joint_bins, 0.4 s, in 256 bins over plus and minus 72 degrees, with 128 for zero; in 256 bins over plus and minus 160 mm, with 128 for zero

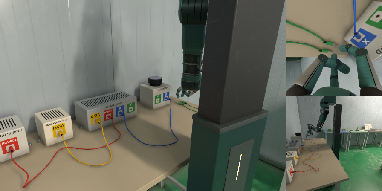R joints 46 23 85 -7 -111 -64, 439 -290 882, 52 15 -84, 81 22 54, 29, tips 0 29 106, 22 13 152, -12 7 152. Torso joints 732. Base. Camera -492 544 1324, 81 -48 -33, -51 -86 0

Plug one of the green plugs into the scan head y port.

128 129 125 128 129 128 51 128 128 128 128 128 128 128 128 128 128 128 128 128
